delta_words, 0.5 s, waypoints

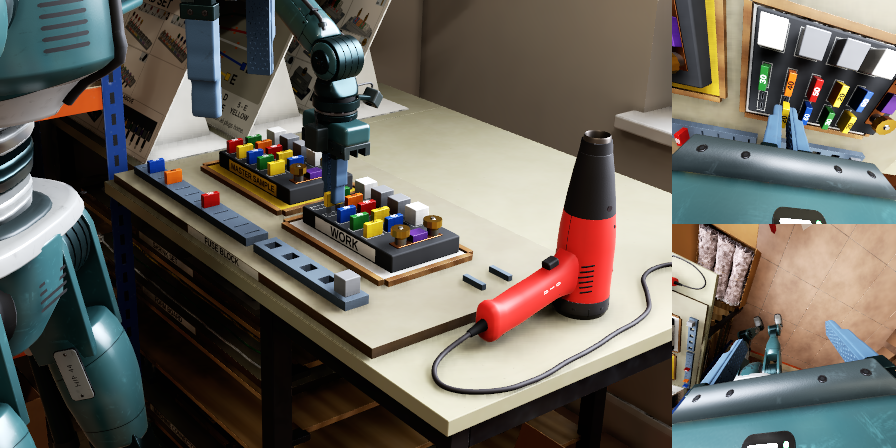R -76 242 844, 0 100 0, -26 0 -96, 110. L 3 628 1570, -1 100 0, 58 0 -81, 8. Base. Camera 1491, 0 40 92, 100 -1 0

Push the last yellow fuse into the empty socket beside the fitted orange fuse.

R right 0 L right 1 down 8 away 2 close 8 B500500500
